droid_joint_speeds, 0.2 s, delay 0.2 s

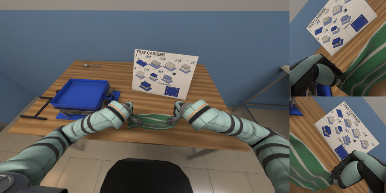R joints 46 44 -45 143 84 -142 131, 378 -126 155, 1 0 -100, 100 1 1, 0, tips 13 26 104, 17 37 104, 5 37 105. L joints 38 32 -44 139 76 -149 127, 377 99 129, 0 -1 -100, -100 0 0, 0, tips 12 -30 106, 17 -43 106, 1 -42 107. Torso joints 243. Base. Head 4 44. Camera 138 6 582, 62 5 -78, 7 -100 -1

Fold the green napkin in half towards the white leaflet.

[-0.07, -0.10, 0.13, -0.47, -0.49, 0.58, -0.75, 1.00, 0.000, 0.000, 0.000, 0.000, 0.000, 0.000, 0.000, 0.000, 0.000, 0.07, 0.06, 0.02, -0.36, -0.44, 0.68, -0.57, 1.00, 0.000, 0.000, 0.000, 0.000, 0.000, 0.000, 0.000, 0.000, 0.000, 0.000, 0.000, 0.000, 0.00, 0.00, 0.00]
